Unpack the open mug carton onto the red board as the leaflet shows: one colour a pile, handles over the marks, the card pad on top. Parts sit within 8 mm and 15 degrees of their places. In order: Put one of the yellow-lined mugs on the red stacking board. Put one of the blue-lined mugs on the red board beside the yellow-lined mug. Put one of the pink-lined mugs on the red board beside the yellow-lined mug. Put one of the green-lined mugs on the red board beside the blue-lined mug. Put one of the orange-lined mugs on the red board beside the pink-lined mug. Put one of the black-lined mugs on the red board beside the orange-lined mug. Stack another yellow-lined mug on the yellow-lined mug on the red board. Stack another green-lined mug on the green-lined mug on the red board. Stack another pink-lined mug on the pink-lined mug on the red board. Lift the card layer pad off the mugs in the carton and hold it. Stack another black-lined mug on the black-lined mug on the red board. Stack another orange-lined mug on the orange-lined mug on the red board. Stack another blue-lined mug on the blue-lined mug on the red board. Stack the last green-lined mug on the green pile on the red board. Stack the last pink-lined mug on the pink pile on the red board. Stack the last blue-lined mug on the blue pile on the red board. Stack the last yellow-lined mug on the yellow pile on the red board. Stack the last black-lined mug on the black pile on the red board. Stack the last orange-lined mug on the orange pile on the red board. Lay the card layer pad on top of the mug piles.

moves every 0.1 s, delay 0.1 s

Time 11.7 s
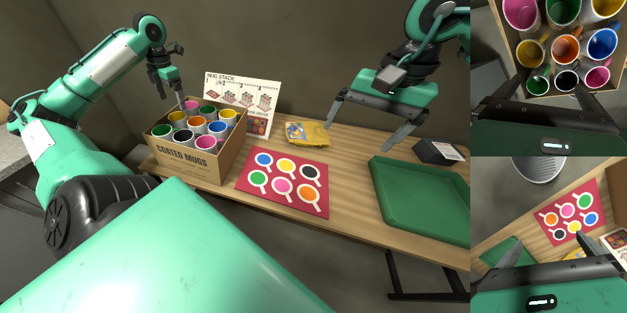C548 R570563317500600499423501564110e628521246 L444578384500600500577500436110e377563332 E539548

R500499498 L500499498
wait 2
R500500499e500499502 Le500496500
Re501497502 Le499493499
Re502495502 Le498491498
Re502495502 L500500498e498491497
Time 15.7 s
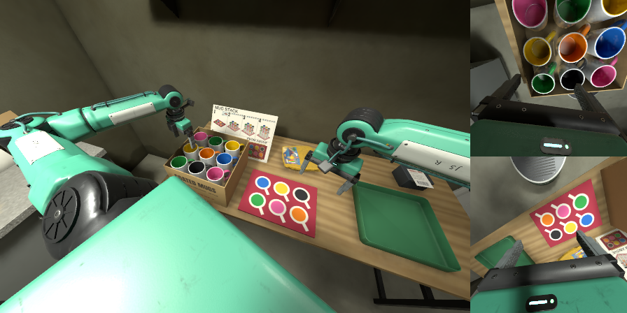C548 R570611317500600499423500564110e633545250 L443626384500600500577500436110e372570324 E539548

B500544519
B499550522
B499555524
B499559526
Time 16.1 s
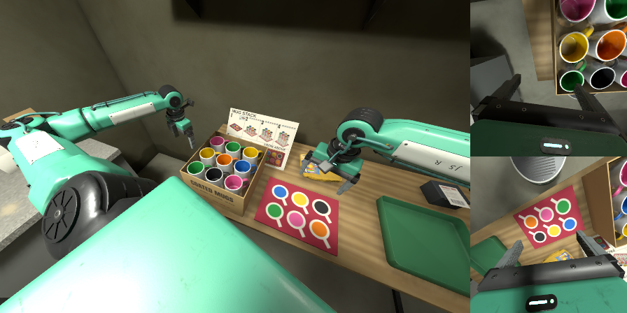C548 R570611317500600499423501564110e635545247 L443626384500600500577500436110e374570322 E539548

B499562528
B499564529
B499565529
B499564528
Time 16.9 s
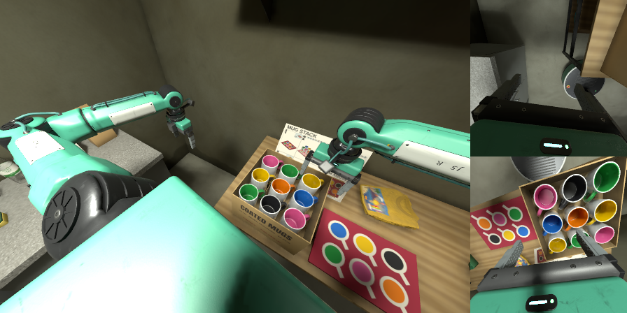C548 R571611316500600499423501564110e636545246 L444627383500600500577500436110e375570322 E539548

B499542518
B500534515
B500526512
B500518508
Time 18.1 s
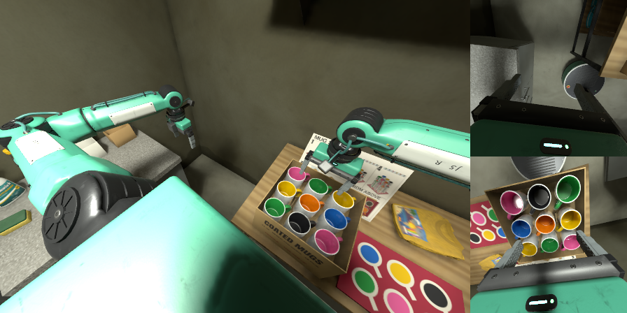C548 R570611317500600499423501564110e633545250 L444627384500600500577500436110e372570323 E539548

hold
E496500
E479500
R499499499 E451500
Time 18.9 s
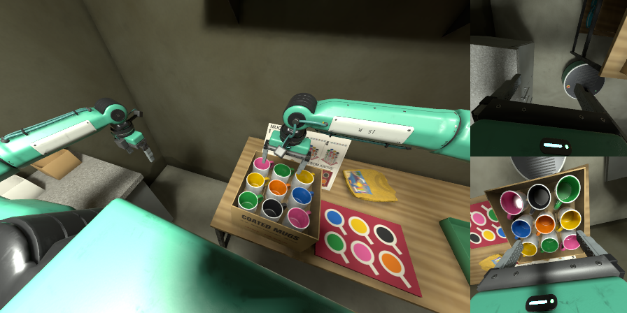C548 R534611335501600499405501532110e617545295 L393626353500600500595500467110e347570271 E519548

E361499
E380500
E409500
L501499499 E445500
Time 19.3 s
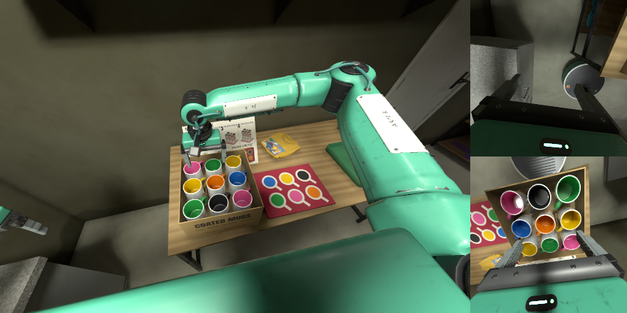C548 R471611336501600499403501476110e563545347 L343626274500600500597500524110e349570180 E486548

hold
hold
hold
hold
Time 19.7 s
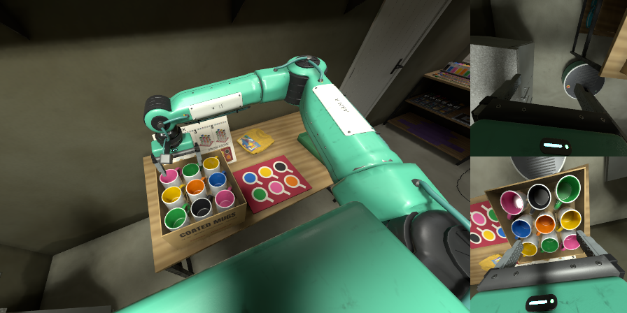C548 R457611331501600500407501463110e546545354 L338627252500600500593500537110e357570160 E478548

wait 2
R503503507500507501460 L511499505500500500460
R504506516501514501460 L522499511500500500460e495500509
R506509521501517501460 L534498518500500500460e492501516
R506509521500518501460 L542497524500500500460e488494522
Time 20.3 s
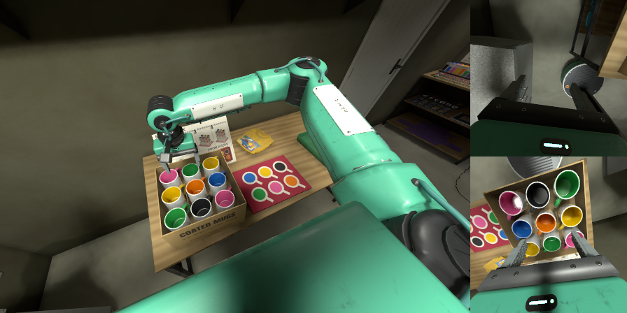C548 R458613334500600500404500472080e548546355 L342627254500600500593500537080e356570161 E478548

R506509521500519500460 L547498526500499500464
R505508521500519500475 L548497526
R505508520500518500500 L547498525
R506509521500518501500 L543498523
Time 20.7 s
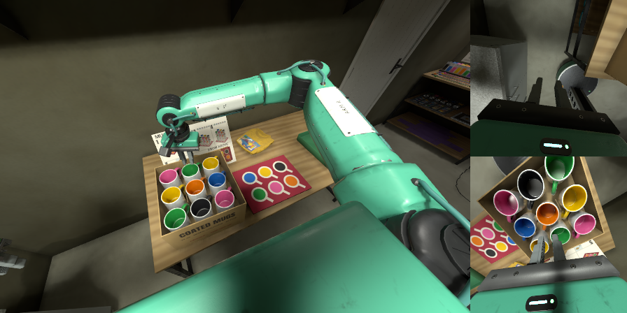C548 R459617343500600500400500499016e550548355 L360626265499600500593501538026e350563172 E478548

R506509521500518501500 L534498518
R506508521500519500500 L524498512
R505508520500519500500 L514499506
R505508520500518500500
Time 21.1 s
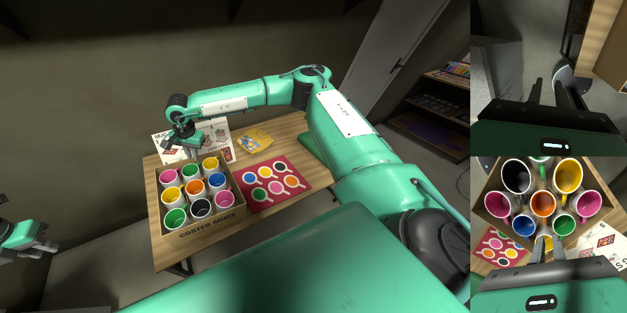C548 R461620351500600500403500523016e553550355 L373626272499600500592501538026e346550186 E478548

R505508520501518500500
R505508520501518500500
R506509521500519500500
R506509522500519501500e501503500
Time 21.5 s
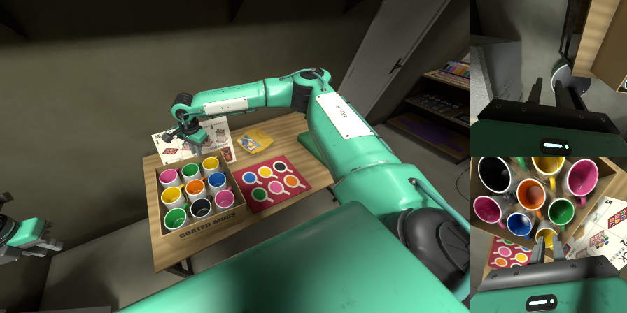C548 R462625361500600500414500551016e554553356 L375626273500600500593500538026e346549187 E478548

R506509521500518501500
R506508520500518500500
R505508520500519500500
R505509521500518500500
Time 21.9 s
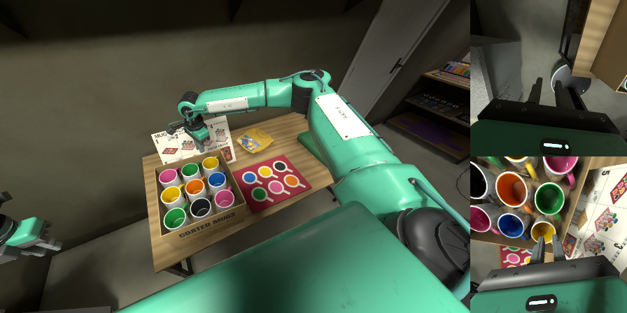C548 R464628371500600500431500573016e554554356 L375625273500600500593500538026e346549187 E478548

R505508519500517500500
R505506516501514500500
R503503509501508500500
hold
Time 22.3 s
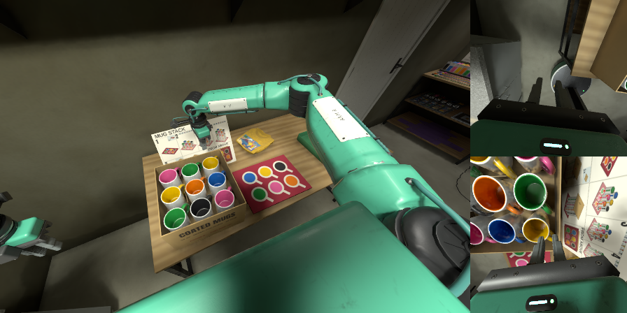C548 R466632379501600500451500587016e554556356 L375625273500600500593500538026e346549187 E478548

R501499499
R502499499500500501500
hold
hold
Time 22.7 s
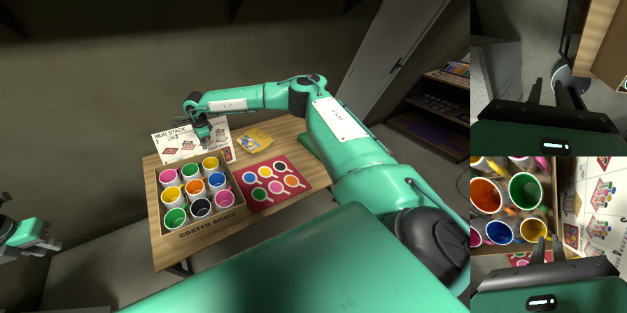C548 R466632380500600500454500589016e554556356 L375625273500600500593500538026e346549187 E478548

hold
R501499499
L501498498
R502498498 L502498498
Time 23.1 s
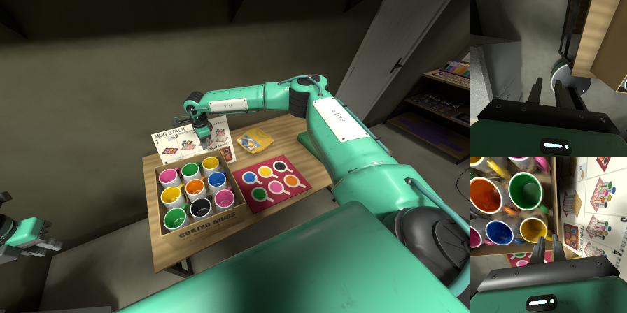C548 R466632380500600500454500589016e554557356 L375625273500600500593500538026e346549187 E478548

hold
hold
hold
R504510498
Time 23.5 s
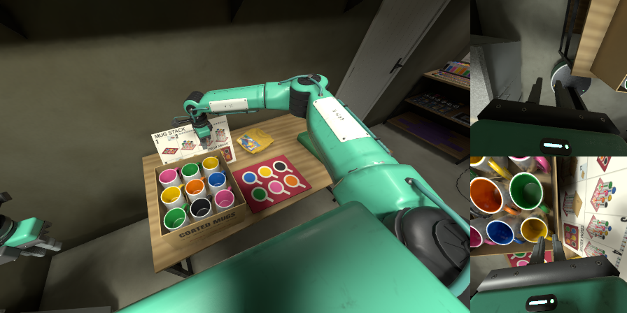C548 R466632379500600500454500589016e554556356 L375625273500600500593500538026e346549186 E478548

R506522497
R507535497
R504540499
R503540499
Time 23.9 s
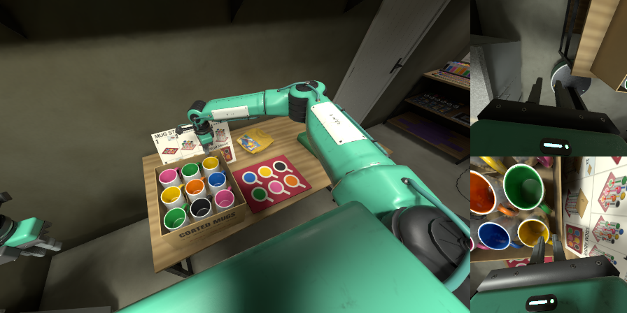C548 R468640379500600500454500589016e555561356 L375625273500600500593500538026e346549187 E478548

R501534499
R501525499
R501516499
R502507500
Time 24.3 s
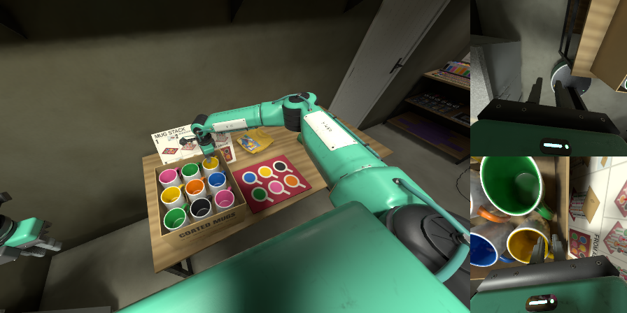C548 R468656378500600500454500589016e553569355 L375625273500600500593500538026e346549186 E478548

hold
R501499499
R501499499500501500484
hold
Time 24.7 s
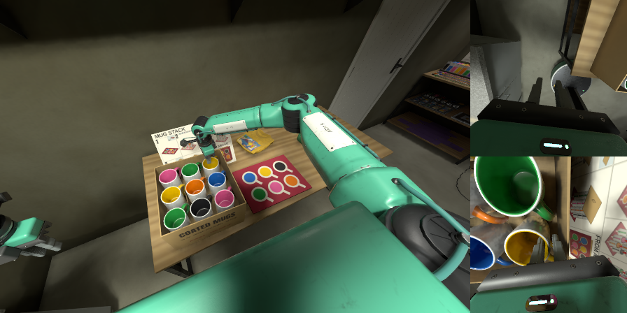C548 R468658379500600500454500589014e553570355 L375625273500600500593500538026e346549186 E478548

hold
R501500499
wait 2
R501490499
R501479499501500501500
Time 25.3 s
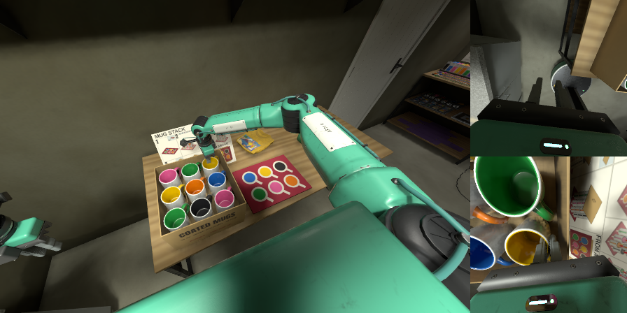C548 R468658379500600499454501589007e552570355 L375625273500600500593500538026e346549186 E478548

R501464500
R502454499500500500500e502474502
R502447500
R503448499500501500500
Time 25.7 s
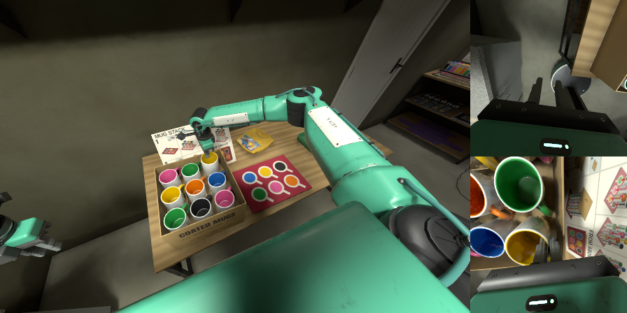C548 R468648378499600501454499589007e555563355 L375625273500600500593500538026e346549186 E478548

R508456500500506500500
R516464502500511500500
R528475505500516500500
R538483506499518500500 L502498499
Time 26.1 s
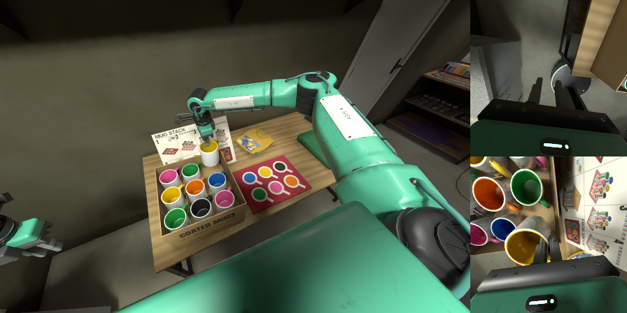C548 R471627379500600501462499592007e560554356 L376626273500600500593500538026e346549187 E478548

R544490507499519500500
R544494508500520500500
R544497508500520500500
R544498508499520499500e531496493
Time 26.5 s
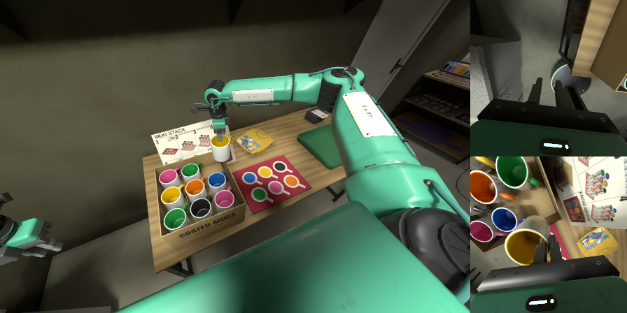C548 R487623382500600501489499599007e575551354 L375626273500600500593500538026e345549186 E478548

R544499507499520499500
R543498508500519500500
R544501507500519500500
R544503507499520500500
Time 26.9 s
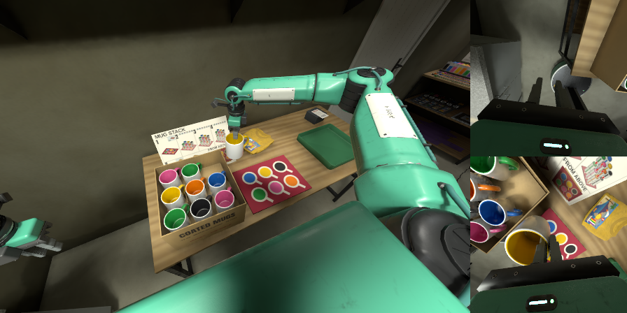C548 R505623386500600501518499598007e590550350 L375626273500600500593500538026e346549186 E478548

R542509507499520500500
R540514507500519500500
R537520506500519500500
R533524506500519500500e516508492
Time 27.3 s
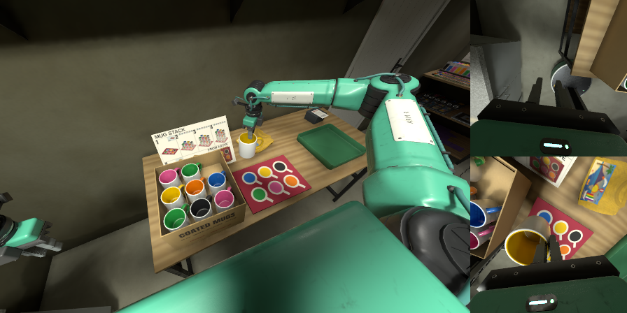C548 R523627389501600501546499589007e603553345 L375625273500600500593500538026e345549186 E478548

R529530505499519500500e510509495
R527532504499520500500
R526534504500520500500
R525534504500519500500
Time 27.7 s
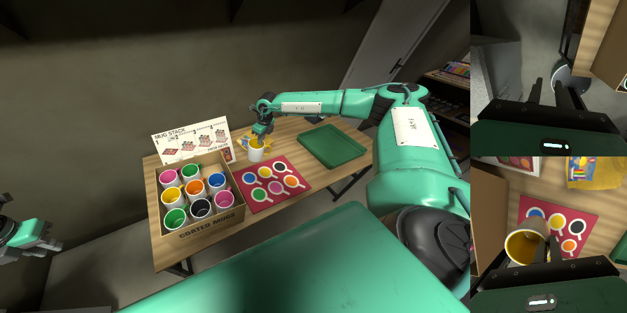C548 R535640392501600500569499572007e609557342 L375626273500600500593500538026e345549187 E478548

R524533503500519501500
R524533503500519501500
R524533503500519500500
R523531503500518500500
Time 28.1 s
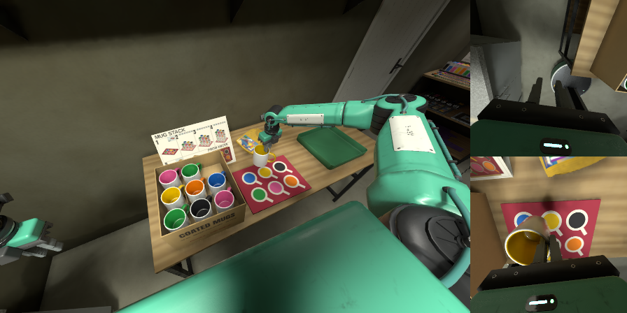C548 R546655394501600500587499549007e612564340 L375626273500600500593500538026e345549187 E478548

R519525503500515500500
R514518502500511500500e498506501
R507509500500506500500e498502501
Re498501501
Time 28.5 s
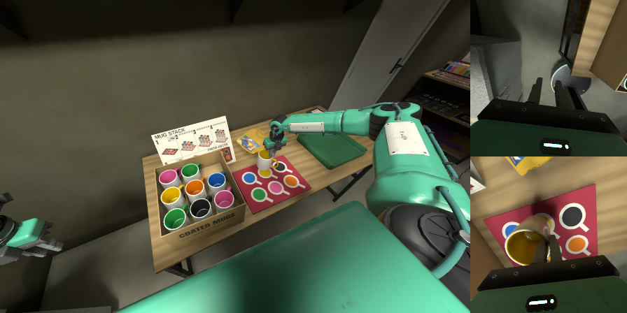C548 R554667395501600500596499528007e613568339 L375626273500600500593500538026e345549186 E478548

hold
R500498499500500501500
hold
R501499499
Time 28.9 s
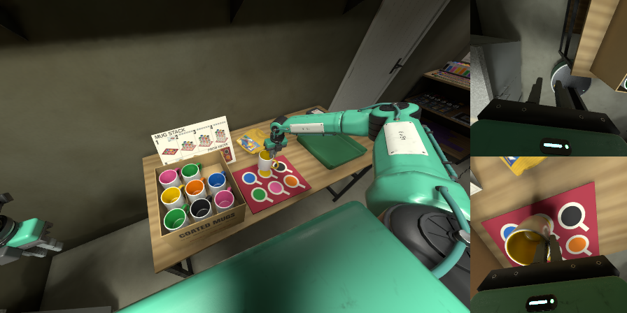C548 R555668396501600500596499527007e613568339 L375626273500600500593500538026e345549187 E478548

R503505497500500501500
R505513494501500502500
R506518494
R506519494500501501500
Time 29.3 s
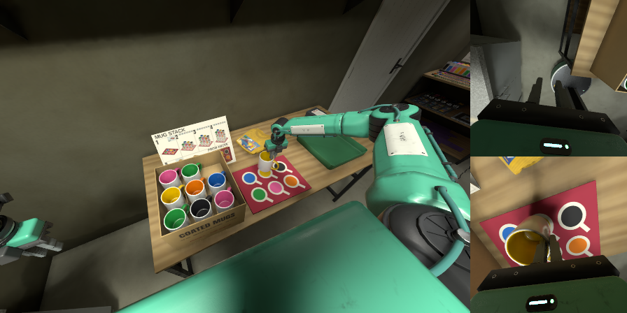C548 R555670395500600500596500526007e614569338 L375626273500600500593500538026e345549187 E478548

R503516497
R501513498
R500508499
R500507498500500500510
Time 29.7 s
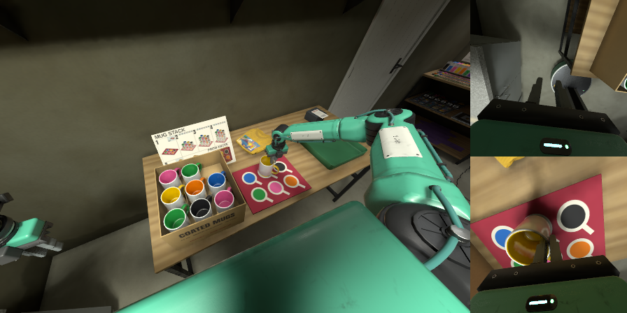C548 R557679394499600500597500526007e613573338 L375626273500600500593500538026e345549187 E478548

R500504499
hold
hold
hold
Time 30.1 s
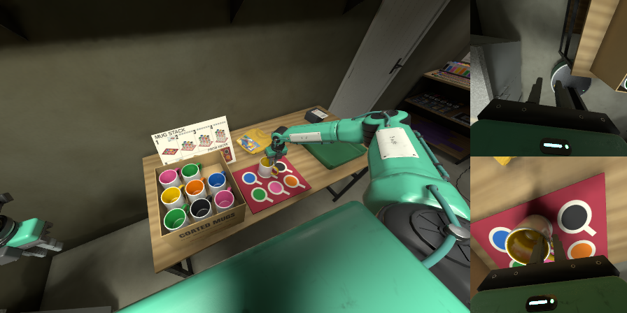C548 R557681394500600500597500526017e612574339 L375626273500600500593500538026e345549187 E478548

hold
R501488498
R500477498500499500500
R498468498500496500500e504484500
R495466496500492499500e504483499 Le500501502
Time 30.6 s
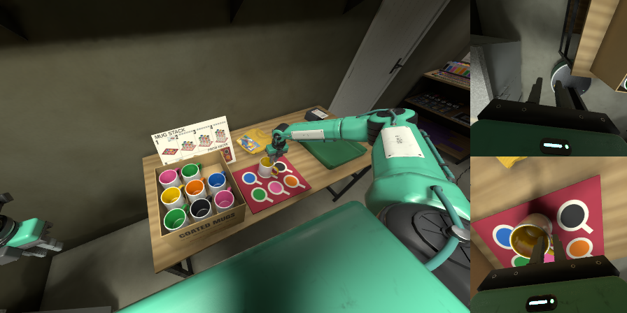C548 R557677394499600500597500526017e614572338 L375626273500600500593500538026e345549187 E478548

R489466494500487500500
R483470490500483500500
R478473488500481500500
R476476487500481499500
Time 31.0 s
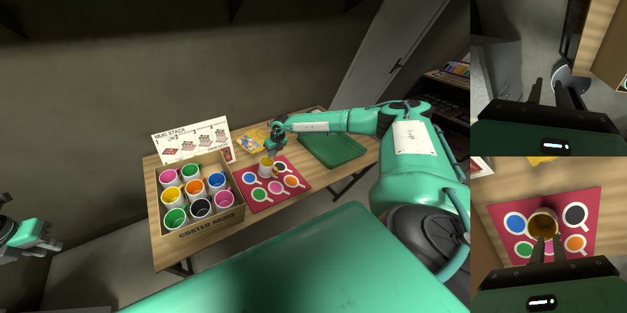C548 R551662391500600501589500546017e616565337 L375626273500600500593500538026e345550187 E478548

R475477487500481500500
R474478487500480500500
R474480486500480500500
R473482485500481500500
